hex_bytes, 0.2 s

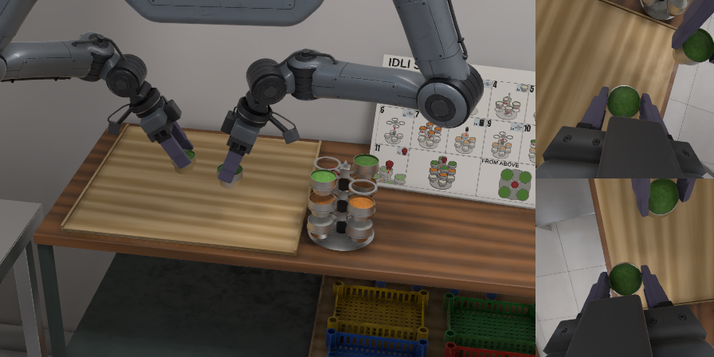R -62 893 1557, -34 94 5, 16 0 99, 52. L -162 913 1651, 53 85 0, -1 0 -100, 52. Base. Camera 1057, 1 51 86, 100 -2 0

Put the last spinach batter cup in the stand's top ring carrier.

666811694800800800778A288468B17DC7FB83A77C800800800
